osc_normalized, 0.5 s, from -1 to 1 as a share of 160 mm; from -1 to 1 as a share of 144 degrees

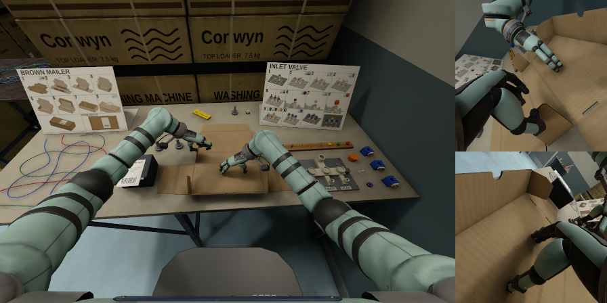R 455 -28 894, 1 3 -100, -2 100 3, 81, tips 12 -6 104, 18 90 104, 3 91 106. L 527 111 943, 1 -13 -99, -3 99 -13, 19, tips 13 -20 88, 13 -67 91, 5 -37 62. Base. Head 0 49. Camera 80 -2 1481, 64 0 -77, 0 -100 0

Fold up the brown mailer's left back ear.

[0.008, 0.002, -0.004, 0.000, 0.000, 0.000, -1.00, 0.004, -0.006, -0.001, 0.000, 0.000, 0.000, 0.000, 0.000, 0.000, 0.009, -0.220, -0.185, 0.000, 0.000, 0.000, 0.24, 0.001, 0.024, 0.006, 0.000, 0.000, 0.000, 0.000, 0.000, 0.000, 0.000, 0.000, 0.000, 0.000, 0.000]
